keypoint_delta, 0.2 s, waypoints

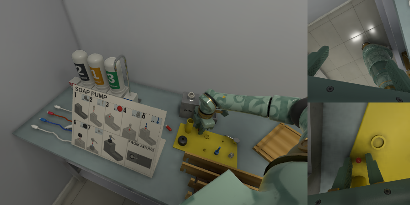R 228 634 427, 0 100 0, 20 0 -98, 27. L -556 294 112, 0 100 0, 87 0 49, 110. Base. Camera 655, 0 72 70, 100 0 0

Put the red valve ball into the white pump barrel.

R500500500504499482496499519 L500500500 B500500500
